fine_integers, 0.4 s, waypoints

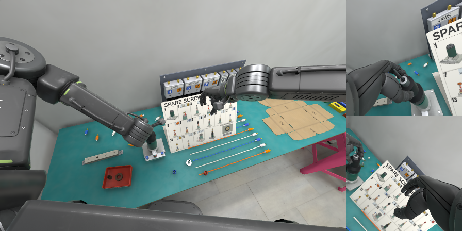R 462 -100 331, 0 0 -100, 86 50 0, 40, tips 12 13 105, 20 66 105, 5 65 105, -8 34 56, -18 33 50. L 424 143 202, 16 -19 -97, -76 -65 0, 30, tips 13 -18 104, 20 -61 105, 5 -60 105, -9 -36 47, -18 -35 43. Base. Head 4 52. Camera 129 5 699, 61 5 -79, 8 -100 0
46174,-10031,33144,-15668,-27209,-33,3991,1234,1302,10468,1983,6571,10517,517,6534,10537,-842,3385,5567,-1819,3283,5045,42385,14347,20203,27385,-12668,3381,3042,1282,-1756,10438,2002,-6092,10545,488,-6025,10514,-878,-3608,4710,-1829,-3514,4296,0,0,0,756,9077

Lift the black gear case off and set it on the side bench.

46175,-10062,33140,-15666,-27206,-45,3985,1228,1316,10490,1979,6580,10549,514,6552,10542,-845,3385,5527,-1803,3290,5049,42424,14215,21061,23265,-18506,2832,1555,1352,-3353,10040,1928,-5166,10361,481,-5503,10384,-901,-3573,4732,-1806,-3554,4308,-1,0,-1,766,9074
